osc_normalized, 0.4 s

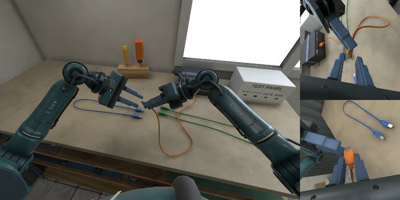R 454 99 143, -14 83 -54, 61 -35 -71, 19. L 454 142 157, 29 -73 -62, -62 35 -70, 25. Base. Head 13 42. Camera 111 19 485, 73 16 -67, 22 -98 0

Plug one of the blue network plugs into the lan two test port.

[0.175, -0.400, -0.073, -0.164, -0.102, -0.230, 1.00, 0.033, 0.149, 0.047, 0.191, 0.119, 0.162, 0.40, 0.000, 0.000, 0.000, 0.000, 0.000]
